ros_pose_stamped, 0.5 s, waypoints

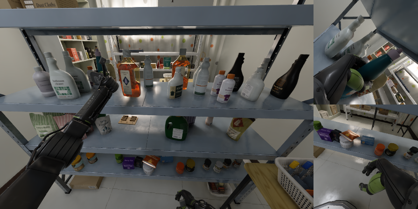R 348 -172 593, -1 46 -89, 96 -25 -13, 30, tips 15 24 125, 24 70 125, 7 70 125, -10 40 66, -21 39 59. L 808 238 1287, 100 -8 -1, -8 -100 -1, 42, tips 15 -18 124, 21 -74 125, 4 -75 125, -13 -76 121, -28 -87 110. Base. Head -7 30. Camera 114 -11 1436, 86 -10 -50, -12 -99 0
right_pose: {position: {x: 0.3485, y: -0.1716, z: 0.5931}, orientation: {x: -0.778, y: -0.582, z: -0.138, w: 0.190}}
right_gripper: {position: 0.0303}
right_thumb: {thumb_x: 0.0155, thumb_y: 0.0243, thumb_z: 0.1249}
right_index: {index_x: 0.0241, index_y: 0.0697, index_z: 0.1254}
right_middle: {middle_x: 0.0066, middle_y: 0.0696, middle_z: 0.1251}
right_ring: {ring_x: -0.0099, ring_y: 0.0399, ring_z: 0.0660}
right_little: {little_x: -0.0211, little_y: 0.0393, little_z: 0.0595}
left_pose: {position: {x: 0.8077, y: 0.2376, z: 1.2868}, orientation: {x: 0.709, y: -0.033, z: 0.704, w: 0.027}}
left_gripper: {position: 0.0417}
left_thumb: {thumb_x: 0.0148, thumb_y: -0.0181, thumb_z: 0.1241}
left_index: {index_x: 0.0205, index_y: -0.0744, index_z: 0.1253}
left_middle: {middle_x: 0.0040, middle_y: -0.0753, middle_z: 0.1250}
left_ring: {ring_x: -0.0130, ring_y: -0.0757, ring_z: 0.1213}
left_little: {little_x: -0.0277, little_y: -0.0865, little_z: 0.1099}
base: {forward: 0.0000, left: 0.0000, turn_left: 0.000}
head: {pan: -0.121, tilt: 0.520}

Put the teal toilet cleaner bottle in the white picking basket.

right_pose: {position: {x: 0.3485, y: -0.1719, z: 0.5930}, orientation: {x: -0.778, y: -0.582, z: -0.138, w: 0.189}}
right_gripper: {position: 0.0304}
right_thumb: {thumb_x: 0.0155, thumb_y: 0.0244, thumb_z: 0.1249}
right_ring: {ring_x: -0.0100, ring_y: 0.0399, ring_z: 0.0656}
right_little: {little_x: -0.0208, little_y: 0.0394, little_z: 0.0595}
left_pose: {position: {x: 0.8080, y: 0.2372, z: 1.3080}, orientation: {x: 0.707, y: -0.032, z: 0.705, w: 0.027}}
left_gripper: {position: 0.0268}
left_thumb: {thumb_x: 0.0181, thumb_y: -0.0492, thumb_z: 0.1154}
left_index: {index_x: 0.0201, index_y: -0.0544, index_z: 0.1203}
left_middle: {middle_x: 0.0043, middle_y: -0.0665, middle_z: 0.1229}
left_ring: {ring_x: -0.0127, ring_y: -0.0716, ring_z: 0.1207}
left_little: {little_x: -0.0268, little_y: -0.0875, little_z: 0.1097}
